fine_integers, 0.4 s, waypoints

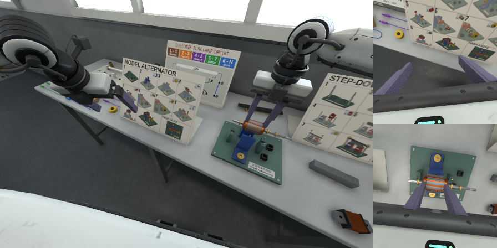R 503 -168 164, 0 0 -100, -26 -96 0, 50. L 430 342 192, 41 7 -91, 18 -98 0, 128. Base. Head 12 48. Camera 147 16 494, 65 14 -75, 21 -98 0
50280,-16816,16388,-31130,4197,-13,4977,42985,34204,19206,-30224,-2679,-6586,12800,0,0,0,2140,8438

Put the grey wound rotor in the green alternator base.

49849,-16615,13891,-31141,4200,-24,3002,42934,34217,19226,-30226,-2679,-6597,12800,-16,2,-1,2140,8438
